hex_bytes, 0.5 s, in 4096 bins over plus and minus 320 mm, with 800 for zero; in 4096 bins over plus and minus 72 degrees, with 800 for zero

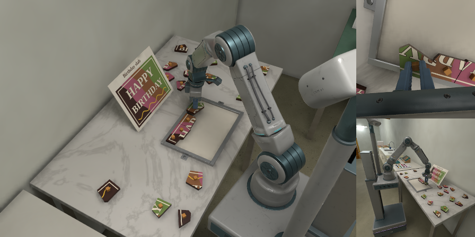R 69 1069 1081, 0 100 0, -9 0 -100, 12. Base. Camera 1124, 0 73 68, 100 0 0

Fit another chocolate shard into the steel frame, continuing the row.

7FE8008167F98017E3E59800800800
